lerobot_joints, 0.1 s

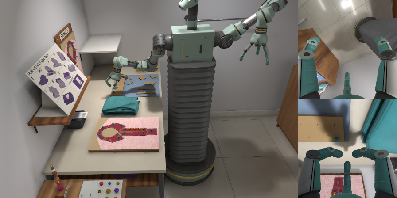R joints -40 7 87 120 78 -120 6, -84 -610 106, 1 -34 -94, 87 -47 18, 28, tips 0 -22 132, 19 11 132, -19 11 132. L joints -4 128 24 125 -79 99 -79, 307 331 481, 0 0 -100, 0 -100 0, 142, tips 0 82 147, 71 -41 147, -71 -41 147. Torso joints 480. Base. Camera 1600 -279 1073, -84 -2 -55, 1 100 -5
{"right_j1.pos": -40.1, "right_j2.pos": 7.0, "right_j3.pos": 86.6, "right_j4.pos": 119.6, "right_j5.pos": 77.9, "right_j6.pos": -119.9, "right_j7.pos": 6.3, "right_grip.pos": 20, "right_thumb_x.pos": 0.0, "right_thumb_y.pos": -21.7, "right_thumb_z.pos": 132.3, "right_index_x.pos": 18.7, "right_index_y.pos": 10.8, "right_index_z.pos": 132.5, "right_middle_x.pos": -19.3, "right_middle_y.pos": 11.1, "right_middle_z.pos": 132.1, "left_j1.pos": -4.2, "left_j2.pos": 127.6, "left_j3.pos": 24.5, "left_j4.pos": 124.7, "left_j5.pos": -79.5, "left_j6.pos": 99.1, "left_j7.pos": -78.7, "left_grip.pos": 100, "left_thumb_x.pos": 0.0, "left_thumb_y.pos": 82.0, "left_thumb_z.pos": 146.6, "left_index_x.pos": 71.1, "left_index_y.pos": -41.0, "left_index_z.pos": 146.5, "left_middle_x.pos": -71.1, "left_middle_y.pos": -41.0, "left_middle_z.pos": 146.5, "t1.pos": 480.2, "forward.pos": 0.0, "left.pos": 0.0, "turn_left.pos": 0.0}

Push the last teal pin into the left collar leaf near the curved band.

{"right_j1.pos": -35.7, "right_j2.pos": 1.6, "right_j3.pos": 89.3, "right_j4.pos": 113.1, "right_j5.pos": 66.4, "right_j6.pos": -107.7, "right_j7.pos": -9.4, "right_grip.pos": 20, "right_thumb_x.pos": 0.0, "right_thumb_y.pos": -21.6, "right_thumb_z.pos": 132.3, "right_index_x.pos": 18.9, "right_index_y.pos": 11.7, "right_index_z.pos": 132.8, "right_middle_x.pos": -19.7, "right_middle_y.pos": 10.9, "right_middle_z.pos": 132.1, "left_j1.pos": -4.3, "left_j2.pos": 127.6, "left_j3.pos": 24.5, "left_j4.pos": 124.7, "left_j5.pos": -79.4, "left_j6.pos": 99.1, "left_j7.pos": -78.7, "left_grip.pos": 100, "left_thumb_x.pos": 0.0, "left_thumb_y.pos": 82.0, "left_thumb_z.pos": 146.6, "left_index_x.pos": 71.1, "left_index_y.pos": -41.0, "left_index_z.pos": 146.5, "left_middle_x.pos": -71.1, "left_middle_y.pos": -41.0, "left_middle_z.pos": 146.5, "t1.pos": 479.8, "forward.pos": -0.1, "left.pos": 0.0, "turn_left.pos": 0.0}
